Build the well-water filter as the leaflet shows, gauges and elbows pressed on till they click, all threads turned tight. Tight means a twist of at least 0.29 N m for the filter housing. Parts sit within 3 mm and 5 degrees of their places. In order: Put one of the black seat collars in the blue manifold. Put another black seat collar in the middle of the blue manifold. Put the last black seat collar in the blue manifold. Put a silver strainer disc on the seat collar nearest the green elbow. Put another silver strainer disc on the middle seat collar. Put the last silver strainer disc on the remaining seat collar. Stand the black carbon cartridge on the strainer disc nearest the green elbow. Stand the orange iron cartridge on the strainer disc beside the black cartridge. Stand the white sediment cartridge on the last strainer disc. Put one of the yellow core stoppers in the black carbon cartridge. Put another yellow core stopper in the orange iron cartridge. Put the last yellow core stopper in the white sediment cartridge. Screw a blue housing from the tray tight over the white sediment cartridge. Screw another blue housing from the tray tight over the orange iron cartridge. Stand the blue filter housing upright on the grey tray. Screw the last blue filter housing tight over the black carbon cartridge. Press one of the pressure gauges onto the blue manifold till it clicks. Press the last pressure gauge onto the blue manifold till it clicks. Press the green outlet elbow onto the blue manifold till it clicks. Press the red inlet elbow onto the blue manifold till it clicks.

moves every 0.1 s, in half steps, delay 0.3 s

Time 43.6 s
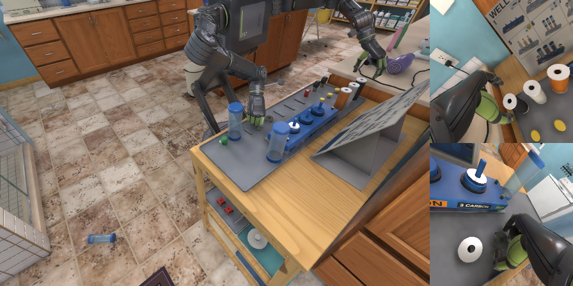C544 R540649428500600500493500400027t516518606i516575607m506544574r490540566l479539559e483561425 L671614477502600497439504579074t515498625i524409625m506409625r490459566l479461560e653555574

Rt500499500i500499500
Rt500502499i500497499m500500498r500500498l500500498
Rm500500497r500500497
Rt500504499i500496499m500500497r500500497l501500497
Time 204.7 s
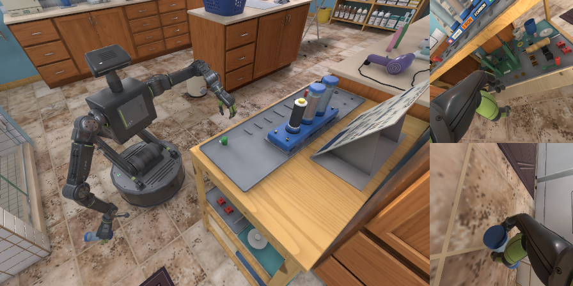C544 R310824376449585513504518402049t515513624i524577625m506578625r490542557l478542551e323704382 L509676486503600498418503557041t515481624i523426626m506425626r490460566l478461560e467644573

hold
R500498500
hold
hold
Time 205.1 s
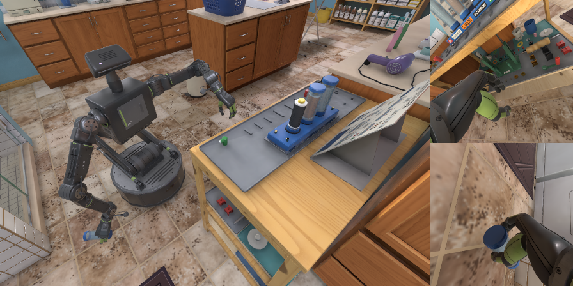C544 R310822376449585513504518402049t515513624i523577625m506578625r490543556l478542551e323703381 L509676486503600498418503557041t515481624i523426626m506425626r490460566l478461560e467644573

hold
R500494500 L500496500
R500488500e502490500 L500490500e500488500
R500482500e502482501 L502482500e500480500
R500476500e502476501 L502476500e500474500
R500470500e500470502 L500472500e500470500
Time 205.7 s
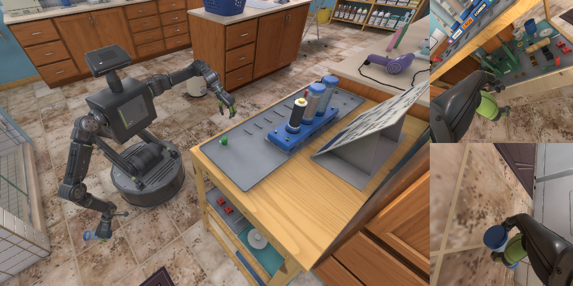C544 R310821376449585513504518402049t515513624i523577625m506578625r490543556l478542551e322702381 L509675486503600498418503557041t515481624i523426626m506425626r490460566l478461560e467644573

R502462500e500464502 L500464500e500464500
R500456500e500458500 L500458500e500458500
R500452500e499454496 L502452500e500456500
R500446498e496450493 L502446500e501456498
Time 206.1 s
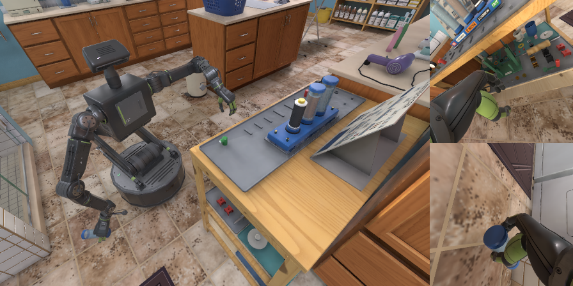C544 R310813376449585513504518402049t515513624i523577625m506578625r490543556l478542551e323695381 L509667486503600498418503557041t515481624i523426626m506425626r490460566l478461560e467637573

R500448500e497452495 L500450500e501458498
R500456500e500458500 L500456500e500458500
R500460502e500462502 L500460500e500458500
R500460500e500460500 L500460500e500460500
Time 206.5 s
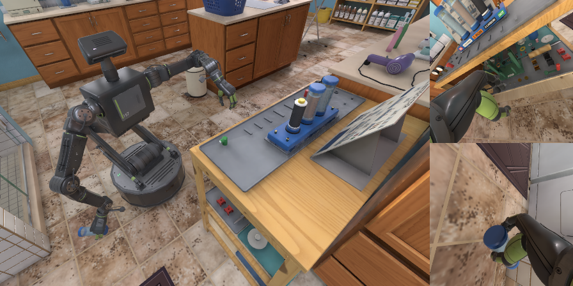C544 R310803376449585513504518402049t515513624i523577625m506578625r490543556l478542551e322684380 L509657486503600498418503557041t515481624i523426626m506425626r490460566l478461560e467627572

R500458500e500458498 L500460500e500460500
R502458500e500460500 L502462500e500462500
R502458500e500460500 L502458500e500460500
R500460500e500460500 L500460500e500460500
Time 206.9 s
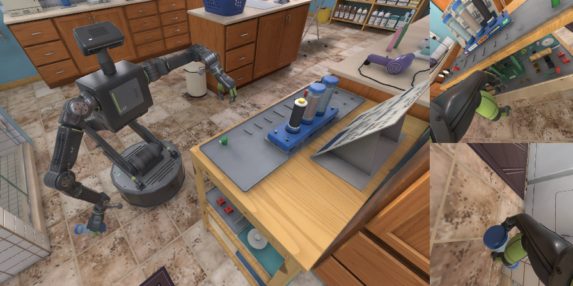C544 R310793376449585513504518402049t515513624i523577625m506578625r490543556l478542551e322675380 L509647486503600498418503557041t515481624i523426626m506425626r490460566l478461560e467618573

R500460500e502462500 L500462500e500462500
R500460500e502462501 L500462500e500462500
R500458500e500458500 L502458500e500458500
R500458500e500460500 L502458500e500458500
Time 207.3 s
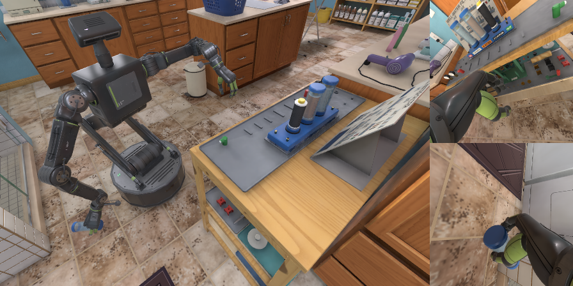C544 R310786376449585513504518402049t515513624i523577625m506578625r490543556l478542551e322667380 L509640486503600498418503557041t515481624i523426626m506425626r490460566l478461560e467609572

R500460500e500460500 L500460500e500460500
R500460500e500462500 L500462500e500462500
R500460500e500462500 L500462500e500462500
R500456500e500458498 L500458500e500460500
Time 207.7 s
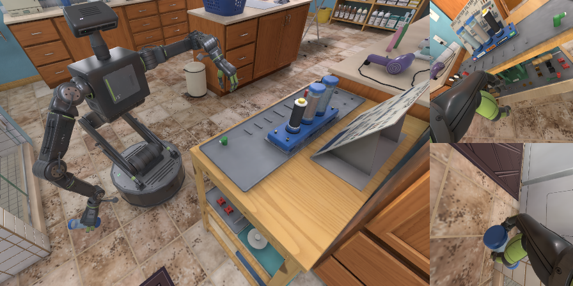C544 R310777376449585513504518402049t515513624i523577625m506578625r490543556l478542551e322658380 L509631486503600498418503557041t515481624i523426626m506425626r490460566l478461560e467600572

R500456500t500527494m501487497e500458500 L500458500e500460500
R500456500e500458500 L500456500e500458500
R500460500e500460502 L500460500e500458500
R500458500e500460500 L500460500e500458500
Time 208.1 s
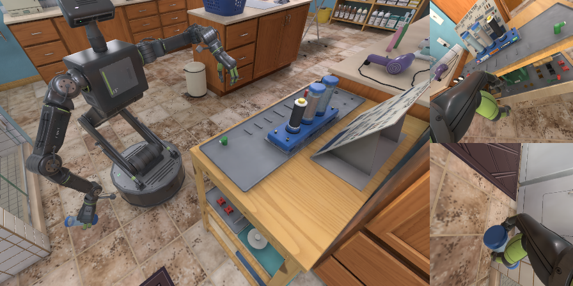C544 R310767376449585513504518402049t515513624i523577625m506578625r490543556l478542551e322649380 L509622486503600498418503557041t515481624i523426626m506425626r490460566l478461560e467591572

R500456500e500458498 L500458500e500460500
R501460498e502460500 L500458500e500462500
R502460500t503527494m499486496e502462501 L500460500e500460500
R500456502e500458500 L500458500e500458500
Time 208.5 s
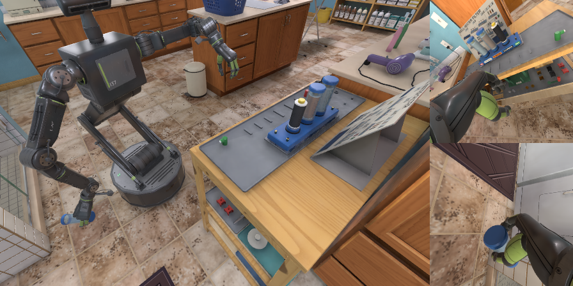C544 R310758376449585513504518402049t513514624i524577625m507578625r490543556l478542551e322640380 L509613486503600498418503557041t515481624i523426626m506425626r490460566l478461560e467582572

R498456500e500458500 L500458502e500458500
R500458500e500460500 L500458502e500458500
R500458500e500460500 L500458500e500460500
R500456500e500458500 L500456500e500460500
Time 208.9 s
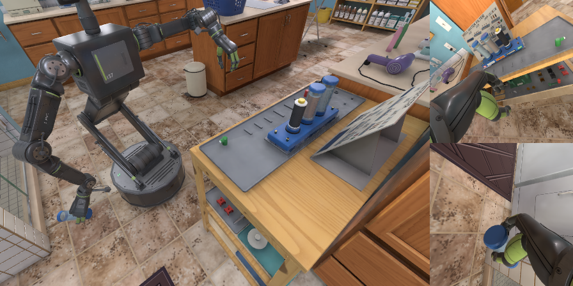C544 R310748376449585513504518402049t514514624i523578625m506578625r490543556l478542551e322630380 L509602486503600498418503557041t515481624i523426626m506425626r490460566l478461560e467573573

R500456500e500458500 L500456500e500458500
R500458500e500460500 L500458500e500458500
R500460500e500460500 L500460500e500460500
R500462500e502464501 L500464500e500462500
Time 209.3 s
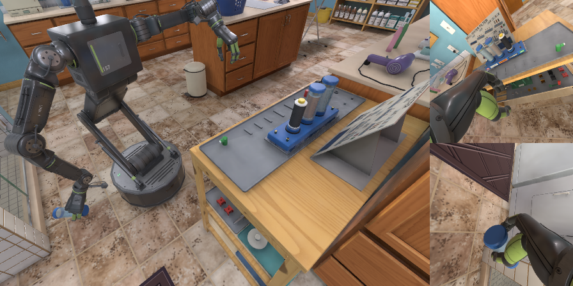C544 R310739376449585513504518402049t514514624i523578625m506578625r490543556l478542551e322621380 L509593486503600498418503557041t515481624i523426626m506425626r490460566l478461560e467564573

R500468500e505468505 L500470500e499464502
R500476500e504476507 L499476502e499470502
R500484500t503527495e501484504 L499484502e499482502
R500490502 L500490502
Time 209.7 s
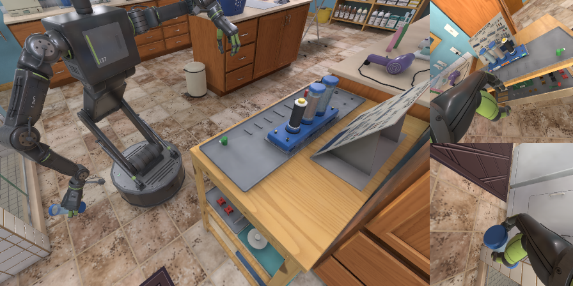C544 R310732376449585513504518402049t514514624i523578625m506578625r490543556l478542551e323613381 L509586485503600498418503557041t515481624i523426626m506425626r490460566l478461560e467555573

hold
L498496500
hold
hold
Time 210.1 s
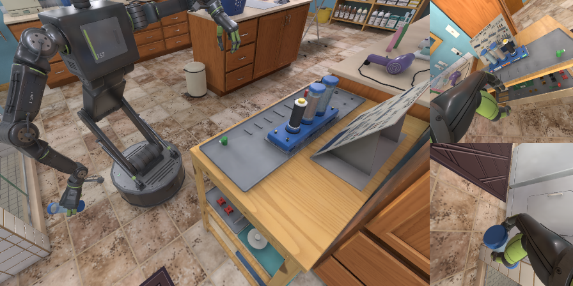C544 R310731376449585513504518402049t515514624i523578625m506578625r490543556l478542551e323611381 L509585486503600498418503557041t515481624i523426626m506425626r490460566l478461560e467553573

hold
R501496498
R511494493500502498500
R525490484501504494500
R545482472500506490500
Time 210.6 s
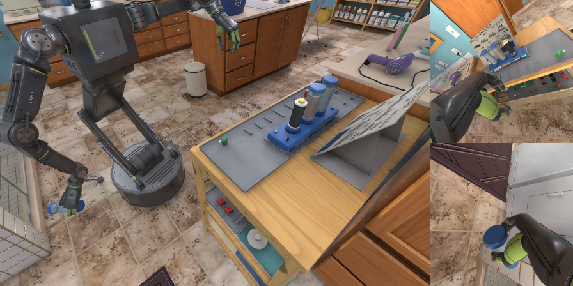C544 R310730376449585513504518402049t515514624i523578625m506578625r490543556l478542551e323611381 L509585486503600498418503557041t515481624i523426626m506425626r490460566l478461560e467553573

R563474462501508485500
R583464451502510481500
R603450440500512473500e510452465
R623432432498512466500e507442463
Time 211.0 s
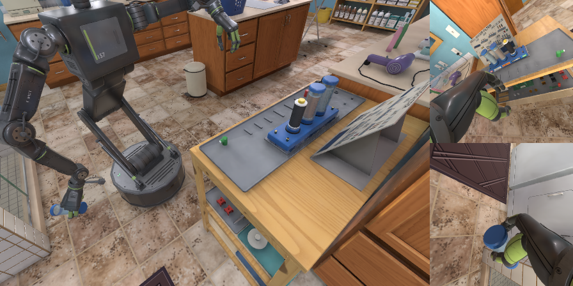C544 R320727370457589515501518402049t515514624i523578625m506578625r490543556l478542551e323607378 L509585486503600498418503557041t515481624i523426626m506425626r490460566l478461560e467553573

R642410426496510458500e497434464
R660384421495508448500e486426466
R676350420494504435500e472418472
R684310420494498425500e462412479
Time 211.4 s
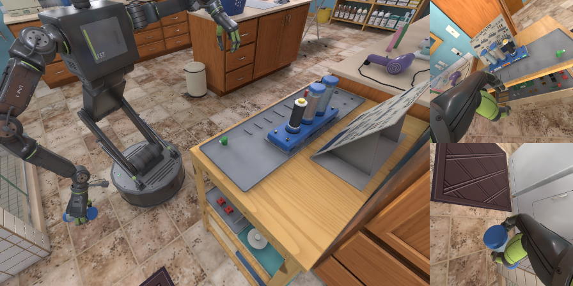C544 R353710353487598516497516401049t515514624i523578625m506578625r490543556l478542551e324595370 L509585486503600498418503557041t515481624i523426626m506425626r490460566l478461560e467553573

R674282430493490421500e452416489
R648272447494486427500e452426497
R615282465497486439500e456442505
R586302481500486449500e463454507
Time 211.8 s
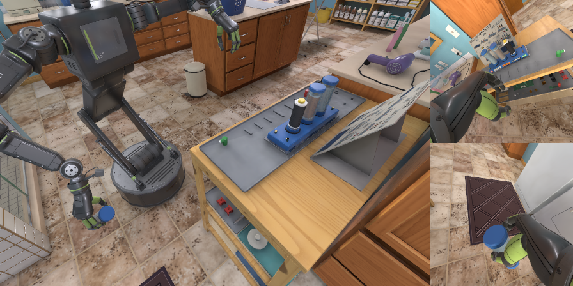C544 R390674338535593512506511401049t515514624i523578625m506578625r490543556l478542551e316576365 L509585486503600498418503557041t515481624i523426626m506425626r490460566l478461560e467553573

R562328491500488459500e471460507
R545350497501488469500
R532368503502490475500
R520388505501492479500
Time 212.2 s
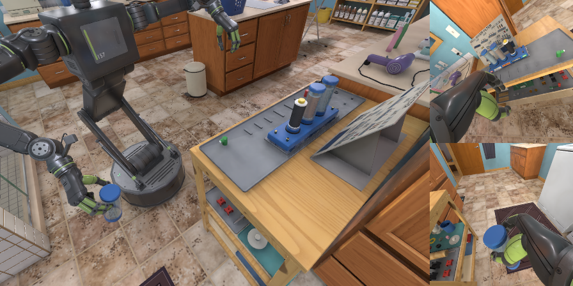C544 R413626333568571517521504402049t515514624i523578625m506578625r490543556l478542551e308565366 L509584486503600498418503557041t515481624i523426626m506425626r490460566l478461560e467553573

R512404507502494483500
R508418508501494487500
R506434509501496489500
R504446507502496491500
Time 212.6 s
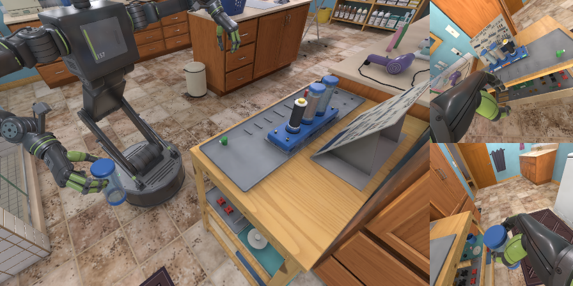C544 R418602334577560522526501404049t515514624i523578625m506578625r490543556l478542551e304561368 L509585486503600498418503557041t515481624i523426626m506425626r490460566l478461560e467553573

R501460506
R499474504499498496500
hold
hold
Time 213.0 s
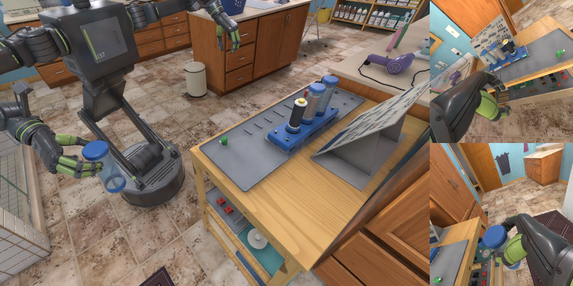C544 R419592335579556524529501404049t515514624i523578625m506578625r490543556l478542551e302560369 L509585486503600498418503557041t515481624i523426626m506425626r490460566l478461560e467553573

hold
hold
hold
R499496504
hold
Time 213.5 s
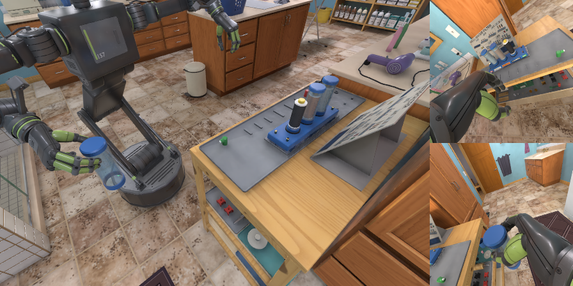C544 R419591335579556525529500404049t515514624i523578625m506578625r490543556l478542551e302560369 L509585486503600498418503557041t515481624i523426626m506425626r490460566l478461560e467553573

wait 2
B501502499
B504507498
B507513497
B510519495
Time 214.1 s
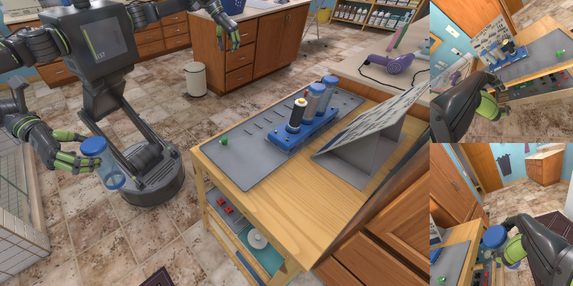C544 R419591335579556525529500404049t515514624i523578625m506578625r490543556l478542551e302560369 L509584486503600498418503557041t515481624i523426626m506425626r490460566l478461560e468553573

B513525494
B515530492
B518535491
B521540490
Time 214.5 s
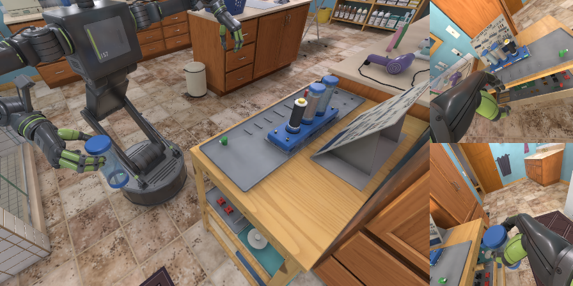C544 R424591338580555524528500404049t515514624i523578625m506578625r490543556l478542551e308560374 L515584487503600498419503558041t515481624i523426626m506425626r490460566l478461560e477553576

B523544489
B525548487
B527552486
B529555486
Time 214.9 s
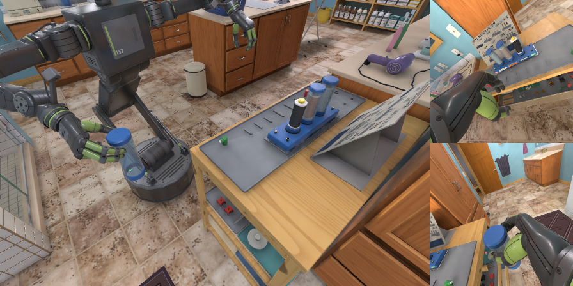C544 R436591345580555521525500403049t515514624i523578625m506578625r490543556l478542551e322560385 L532584491503600498420503561041t515481624i523426626m506425626r490460566l478461560e497553581

B530557485
B531559484
B533561484
Rt501527494i500487498 B534563484
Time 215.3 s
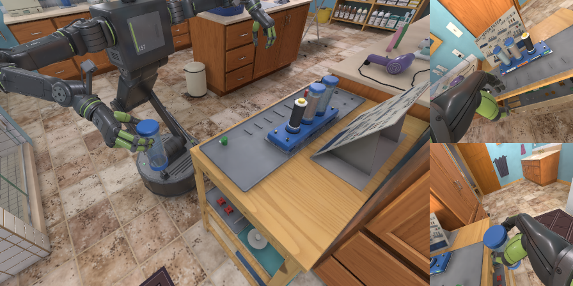C544 R453591354581556518521500402049t515514624i523578625m506578625r490543556l478542551e342560399 L555584496503600498423503564041t515481624i523426626m506425626r490460566l478461560e525553587

B533563484
B533563483
B533562483
B532561484
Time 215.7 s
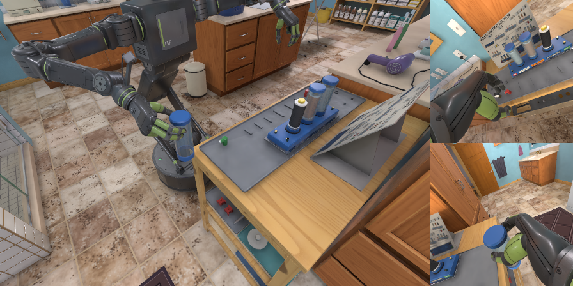C544 R477591364582556513516500401049t514514624i524577625m506578625r490543556l478542551e365560414 L587585500502600498427503568041t515481624i523426626m506425626r490460566l478461560e558553593

B531560485
B531558485
B529555485
Rt503527494m499486496 B527552486
